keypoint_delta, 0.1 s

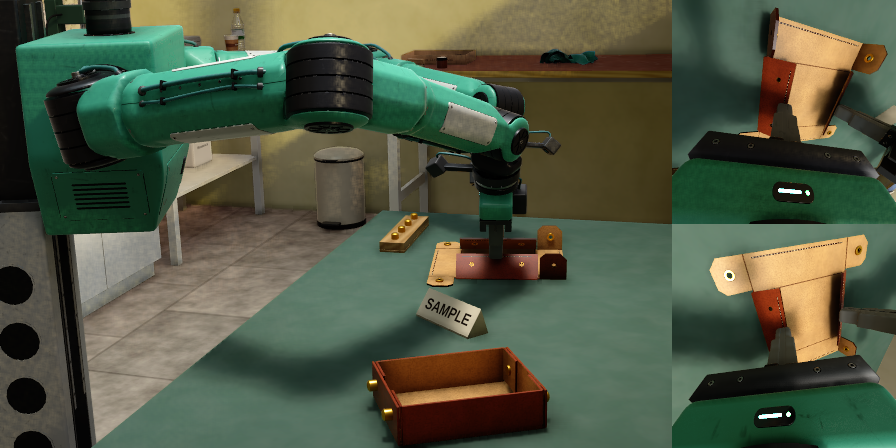R 229 461 1523, 4 94 34, 16 -34 93, 0. L 248 462 1635, -5 94 -33, -15 -33 -93, 0. Base. Camera 503, -1 26 97, 100 4 0

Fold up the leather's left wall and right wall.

R500498497499500498499500498 L501498503500500502500500502 B500500500
